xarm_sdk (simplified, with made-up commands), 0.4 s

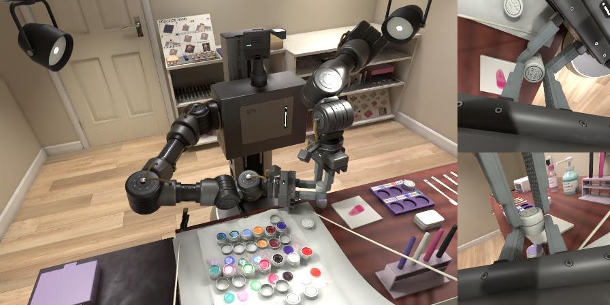R 517 13 61, 45 89 0, 89 -45 -2, 30. L 516 13 91, 0 0 -100, -100 -8 0, 30. Base. Camera 1029 -355 623, -81 17 -57, 26 96 -8
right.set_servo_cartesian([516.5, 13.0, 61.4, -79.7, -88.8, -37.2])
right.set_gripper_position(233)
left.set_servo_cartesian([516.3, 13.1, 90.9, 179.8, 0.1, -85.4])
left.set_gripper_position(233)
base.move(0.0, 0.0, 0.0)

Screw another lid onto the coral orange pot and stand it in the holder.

right.set_servo_cartesian([516.7, 12.9, 61.3, -77.3, -88.9, -39.4])
right.set_gripper_position(0)
left.set_servo_cartesian([517.2, 12.2, 90.3, 180.0, -0.1, -135.4])
left.set_gripper_position(8)
